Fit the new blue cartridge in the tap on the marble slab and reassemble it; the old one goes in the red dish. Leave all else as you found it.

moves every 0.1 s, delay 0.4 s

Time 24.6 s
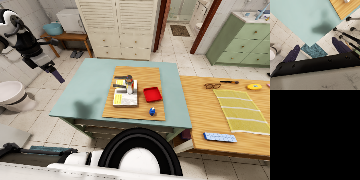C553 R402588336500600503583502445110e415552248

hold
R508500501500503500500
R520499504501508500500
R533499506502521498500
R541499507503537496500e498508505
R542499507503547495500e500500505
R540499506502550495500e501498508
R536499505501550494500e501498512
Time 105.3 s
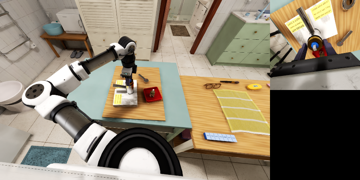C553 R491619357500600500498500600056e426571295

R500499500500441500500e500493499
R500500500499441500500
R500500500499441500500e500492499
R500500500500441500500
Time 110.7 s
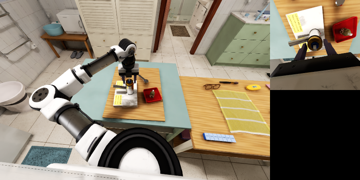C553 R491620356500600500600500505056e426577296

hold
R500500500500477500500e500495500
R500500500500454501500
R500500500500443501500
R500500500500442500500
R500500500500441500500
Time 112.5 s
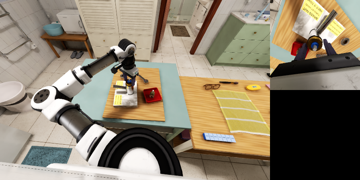C553 R491621356501600500413501549056e426579296

R500500500500441500500
R501500500500442500500
R500500500500442500500e498444492
R500500500500441500500e499428491
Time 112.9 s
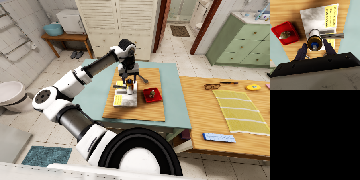C553 R491621356500600500405500469056e426580296

R498498499500440501500
R501502499500441500500e503488498
R499499502500445500460
R499500500500462500460
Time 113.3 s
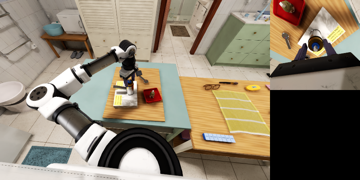C553 R491622357500600501458500409056e426566294

R500499500500482500460
R500500500500495500500
R500501500500499500460
R500501500500500500490
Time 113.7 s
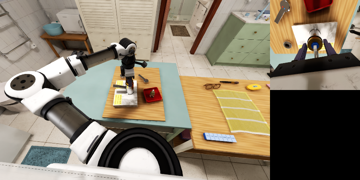C553 R491620357500600500529500404056e426559293

R500501500500500500490
R500501500500500500490
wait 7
R500501500500523500500e500501500
R500501500500546499500
R500501500500559499500e499509501
R500501500500560499500
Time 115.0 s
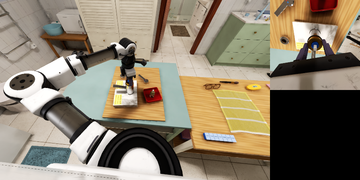C553 R491620357500600500533500406047e426559293

R500501500500560500500
R500501500500559500500e499509501
R500501500500559500500
R500501500500559500500
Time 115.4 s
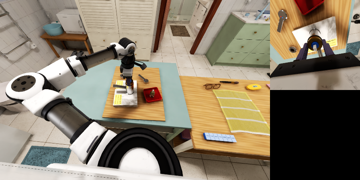C553 R491620357500600500473500404047e426562294

R500500500500559500500e499510501
R500500499500559499500
R500500499500559499500e500505500
R500500499500559499500
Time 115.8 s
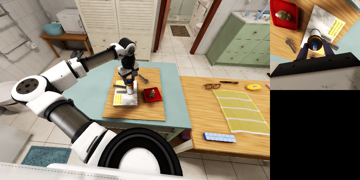C553 R491620357500600500411500455047e426566294

R500500499500559499500e500505500
R500500500499559499500
R500500500499558499500
R500500500499558499500e500506501
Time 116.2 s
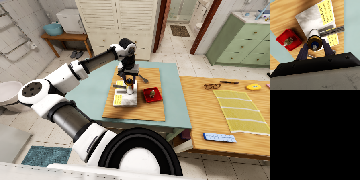C553 R491619357500600500406500535047e426568295

R500500500499559499500
R499500500499559500500e500505501
R499500500499559500500
R499500500499559500500e500504501
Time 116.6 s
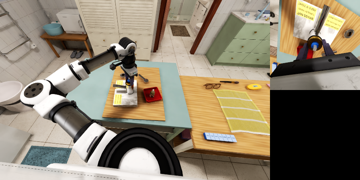C553 R491619357500600500462500593047e426571295

R500500500499559500500
R500500500499559500500e500502502
R500500500499559500500
R499500500500555500510e500502502
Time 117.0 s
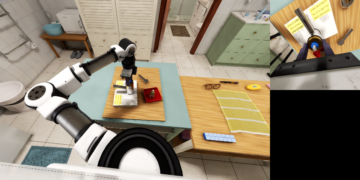C553 R491620356500600501543500590047e426575295

R500500500500538500508
R500500500500518500500
hold
R500500500500501500500
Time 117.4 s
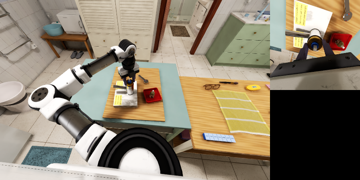C553 R491621356500600500596500530047e426577296

hold
hold
hold
hold
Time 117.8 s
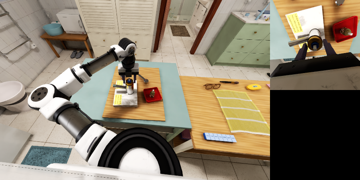C553 R491620356500600500600500505055e426576296

R500500500500477500500
R500500500500454501500e500495500
R500500500500442501500
R500500500500442500500e500495500
R500500500500441500500e499495498
R500500500500441500500
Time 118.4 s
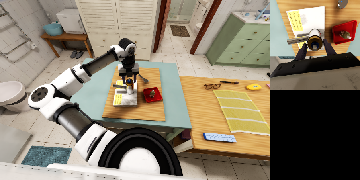C553 R491620356500600500594500534055e426576296

R500501500500441500500e500495499
R500499501500441500500
R500500500500441500500
R500500500500442500500e500496500
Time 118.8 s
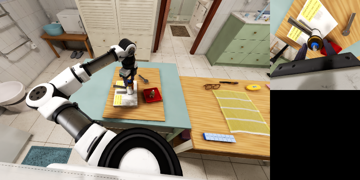C553 R491619356500600500538500592055e426573295

R500500500500442501500e500493500
R500500499499441501500e500490499
R500501499500441500500
R500500501500441500500
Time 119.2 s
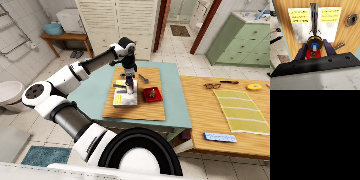C553 R491620356500600500458500591055e425572295

R500499500500441500500e500492499
R500500500500441500500
R500500500500441500500e500490498
R500501500500442500500
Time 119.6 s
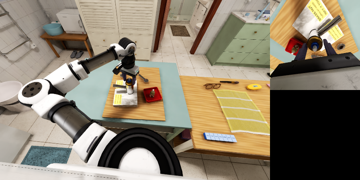C553 R491619356500600500405500530055e425569294

R500500500500442500500
R500500500500441500500e501490499
R500500500500441500500
R500500500500441500500
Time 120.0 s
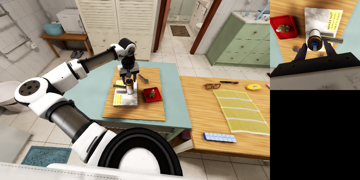C553 R491620356500600500413500450055e426565294

R500500500500441500500e501491499
R500500500500445500460
R500500500500462500460
R500500500500482500460
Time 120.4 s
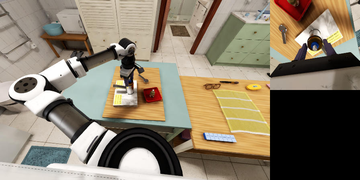C553 R491620356500600500478501403055e426562294

hold
R500500500500499500500
R500500500500500500460
R500500500500500500490
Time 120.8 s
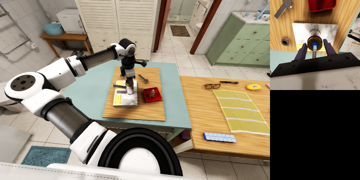C553 R491620356500600501532500405055e426560293

R500500500500500500490
R500500500500500500490
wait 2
R500500500500523500500e501500501
R500500500500546500500
R500500500500558500500
R500500500500559500500e499509501
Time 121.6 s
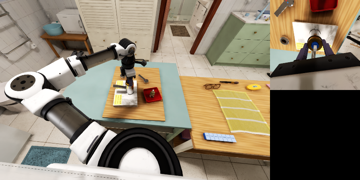C553 R491620356500600500533500406047e426560293

R500500500500560500500
R500500500500560500500
R500500500500559500500e499509501
R500500500500559499500
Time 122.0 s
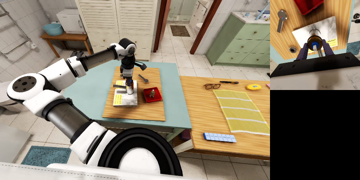C553 R491620356500600500473500404047e426563294

R500500500500559499500e500507501
R500500500500559500500
R500500500500559500500e500506501
R500500500500560499500
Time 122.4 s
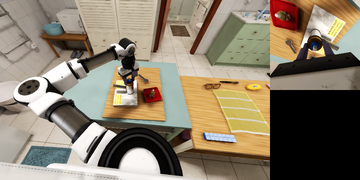C553 R491620356500600500410500456047e425567294

R500500500500560499500e500504500
R500499500500559499500
R500499500500559499500
R500499500499559499500e500505501
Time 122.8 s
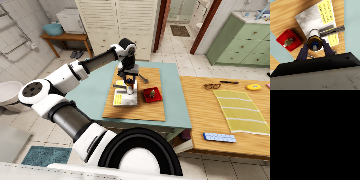C553 R491620357500600500407500536047e426570295

R500499500499559500500
R500499500499559500500
R500500500500559499500e500504500
R500500500500559499500
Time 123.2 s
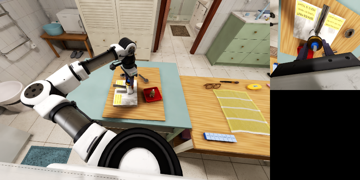C553 R491619356500600500465500594047e426571295

R500499500500560500500
R500499500500560500500e500505501
R500500500500561500500
R500500499500559500490e500502501
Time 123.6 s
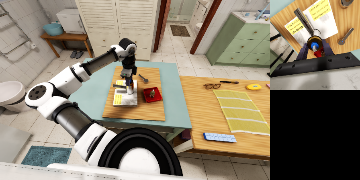C553 R491620356500600500545500589047e426573295

R500500499499539500490
R500500500499517500490
R500500500500505500500
R500500500
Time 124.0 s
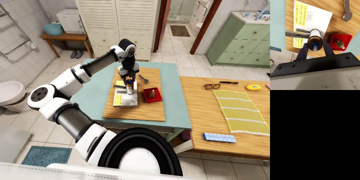C553 R491621357500600501596500529048e426577296

hold
hold
hold
R500500500500501500519
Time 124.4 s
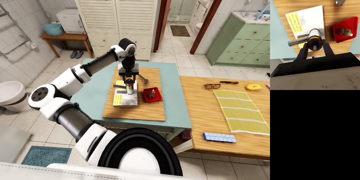C553 R491620356500600500600500506047e426576296

hold
R500500500500501500500
hold
hold
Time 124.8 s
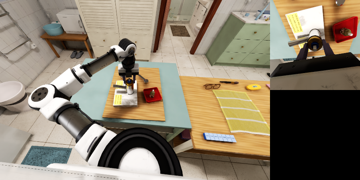C553 R491620356500600500600500506061e426576296

hold
R500491501
R499484504e501479500
R495486515503499500500e501474500
R490495527506499500500e502482501
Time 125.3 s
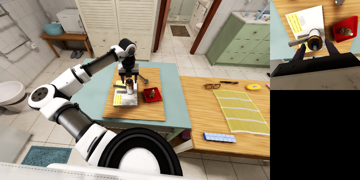C553 R491620356500600500600500505066e426576296

R486506539511499500500
R484517546516499501506
R485520547519499501500
R485521545520499501500e497518497
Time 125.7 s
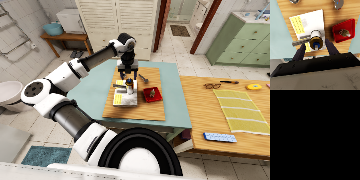C553 R489616362500600504600500506066e426569296

R486523543520500501500
R486524543520500501500
R486528542519500501500
R486529541517500501500e502525500
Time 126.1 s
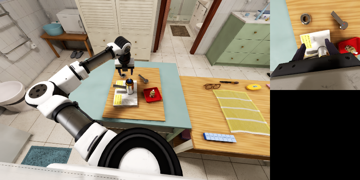C553 R483623380498596527600500507066e426575296

R489528533513500501500e503522501
R493525522508500501500e503518501
R497519511e502513500
R499514504e502508501
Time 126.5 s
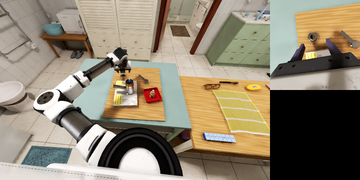C553 R477634397497586550600500507072e426585295

R500508500
R500505500
hold
hold
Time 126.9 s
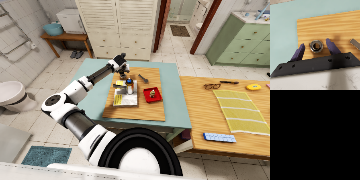C553 R475642403496583556600501507072e427590296

hold
R500506500
R499512500
R499514500
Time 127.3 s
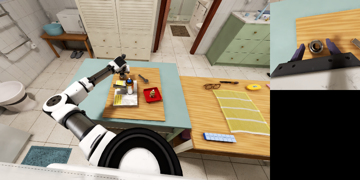C553 R475643403496583556600501507072e427590295

R500511500
R500508500
R500505500500500499460
R500503500500500499460
R500502500500500500460
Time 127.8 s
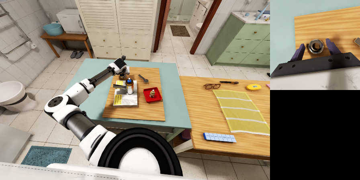C553 R474647403496583556600501507072e427593295

hold
R500500500500500500460
R500500500500500500490
R500500500500500500490
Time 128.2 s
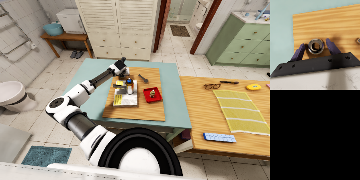C553 R474649403496583556600500507067e428594295

R500500500500500500490
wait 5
R501488499
R501473498
R502458494
R504451487
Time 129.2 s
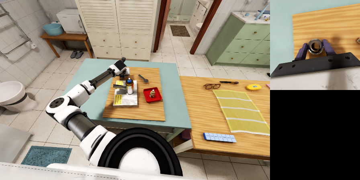C553 R474650404496583556600500507053e428594295

R508449479500501500500
R510451473e491472489
R512456467500501500500
R514460462500502500500
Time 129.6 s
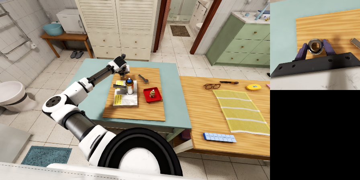C553 R475638402496583556600500507053e426587294

R515465458
R516469455499502500500
R517474452499503500500
R518479452499503500500e493485481
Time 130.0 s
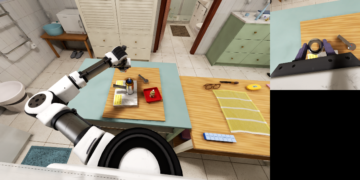C553 R479618390497582557600500506053e421577288

R516487457
R513495465499502500500
R508503479
R504508490
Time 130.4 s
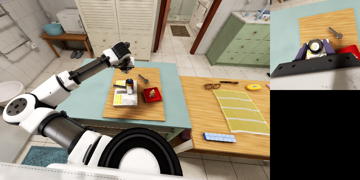C553 R486606371499582556600500502053e418571280

R501509497
R500506499
R500503500
hold
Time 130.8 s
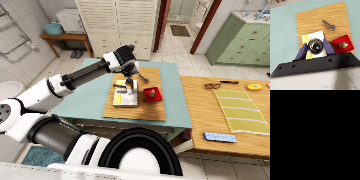C553 R491604359500583556600500500053e417570277

hold
hold
R500507500
R500514500
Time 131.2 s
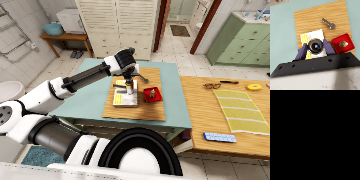C553 R491606359500583556600500500053e417571276

R500517500
R500515500
R500512500
R500509500
R500505500
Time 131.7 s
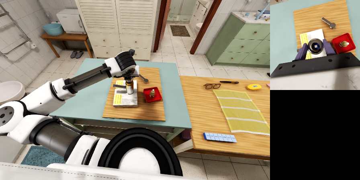C553 R491609359500583556600500500053e417573276

R500503500
hold
hold
R500500500
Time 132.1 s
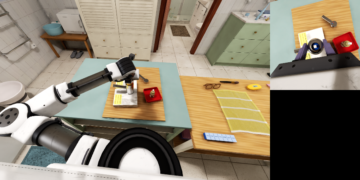C553 R491614359500583556600500500053e416575276

hold
R500501500
R500504500
R500507500
R500509500
R500509500499500500500
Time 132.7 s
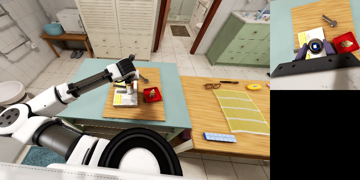C553 R491615359500583556600500500053e416576276

R500509499
R500512499498500500500
R500515499497500500500
R500517499
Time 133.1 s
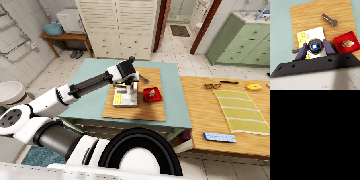C553 R491617359500583556600500500053e416577276

R500516500
R500514500497500500500
hold
hold
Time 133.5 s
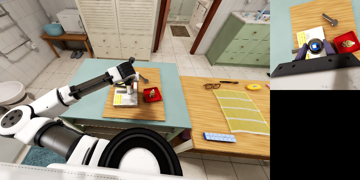C553 R491619359500583556600500500054e416578276

R500513500
R500515500497500500500
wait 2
R500510500498500500500
R500506500499500500500
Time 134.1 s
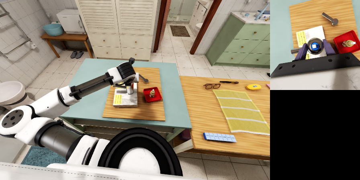C553 R491619359500583556600500500053e416579276

R500504500
R500502500500500500500
hold
hold
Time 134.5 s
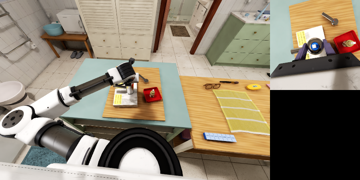C553 R491619359500583556600500500053e416579276

R500501500500500500519
R500500500
hold
hold
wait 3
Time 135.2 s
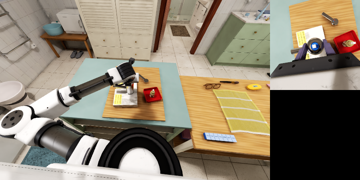C553 R491619359500583556600500500063e416578276

hold
R500492500
R500484499
R500482499
R500486500
R500490500
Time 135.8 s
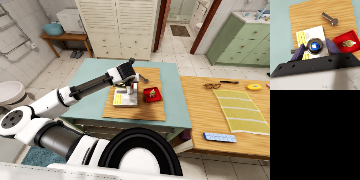C553 R491618359500583556600500500072e416578276

R500493500e500493500
hold
hold
hold
